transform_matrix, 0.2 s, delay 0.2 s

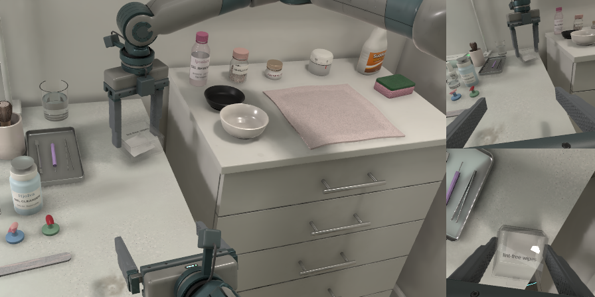R 519 -671 59, 0 0 -100, -95 -32 0, 85. L 550 -318 90, 3 -94 -34, -100 -4 0, 128. Camera 723 266 701, -34 -75 -57, -94 34 11
right matrix: 0.325 -0.946 0.000 0.519 -0.946 -0.325 0.002 -0.671 -0.002 -0.001 -1.000 0.059; gripper: 0.085
left matrix: 0.012 -0.999 0.034 0.550 -0.345 -0.036 -0.938 -0.318 0.939 -0.001 -0.345 0.090; gripper: 0.128

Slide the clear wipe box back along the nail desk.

right matrix: 0.413 -0.911 0.002 0.507 -0.911 -0.413 -0.003 -0.748 0.003 -0.001 -1.000 0.039; gripper: 0.081
left matrix: 0.011 -0.999 0.034 0.550 -0.345 -0.035 -0.938 -0.318 0.939 -0.001 -0.345 0.090
